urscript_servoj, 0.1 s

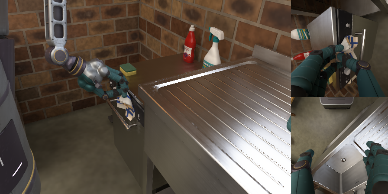R joints -18 50 3 82 -25 58 -54, 737 44 1091, 0 0 -100, 0 100 0, 202, tips 0 -119 232, 37 116 235, 0 116 235, -37 116 235. L joints 107 61 6 122 -51 -62 -22, 144 711 728, 58 49 -65, -49 -43 -76, 0, tips 0 5 228, 37 4 229, 0 -23 237, -37 8 229. Torso joints 201. Camera 537 -229 1343, -23 81 -54, 96 28 2
servoj([-0.3169, 0.8708, 0.0535, 1.4371, -0.4406, 1.0062, -0.9467]) # right
rq_move(0) # right
set_thumb([0.000, -0.119, 0.232]) # right
set_index([0.037, 0.116, 0.235]) # right
set_middle([0.000, 0.116, 0.235]) # right
set_ring([-0.037, 0.116, 0.235]) # right
servoj([1.8591, 1.0641, 0.1000, 2.1292, -0.8880, -1.0778, -0.3911]) # left
rq_move(255) # left
set_thumb([0.000, 0.005, 0.228]) # left
set_index([0.037, 0.004, 0.229]) # left
set_middle([0.000, -0.023, 0.237]) # left
set_ring([-0.037, 0.008, 0.229]) # left
set_torso([0.201])

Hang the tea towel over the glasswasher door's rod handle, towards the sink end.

servoj([1.8571, 1.1044, 0.0838, 2.0647, -0.9542, -1.0648, -0.3774]) # left
set_thumb([0.000, -0.011, 0.219]) # left
set_index([0.037, 0.005, 0.229]) # left
set_middle([0.000, -0.001, 0.229]) # left
set_ring([-0.037, 0.008, 0.228]) # left
